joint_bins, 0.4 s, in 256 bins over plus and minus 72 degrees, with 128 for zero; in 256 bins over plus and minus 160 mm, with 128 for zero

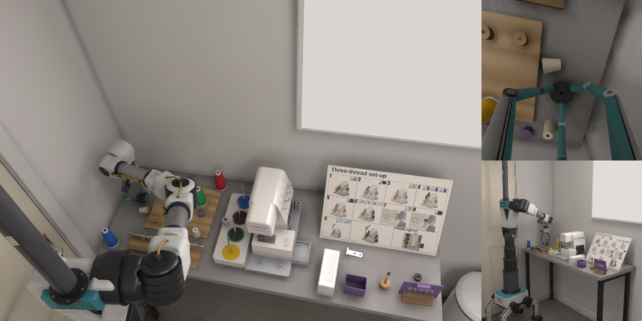R joints 66 0 -86 63 66 -82 5, 621 106 785, 1 0 -100, 51 86 1, 39, tips 0 -25 198, 23 13 199, -23 13 199. Torso joints 403. Base. Camera -417 -512 2281, 63 11 -77, 6 -99 -9

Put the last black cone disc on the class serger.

131 152 133 162 131 117 146 35 128 128 128 128 128 128 128 128 128 128 128 128 128
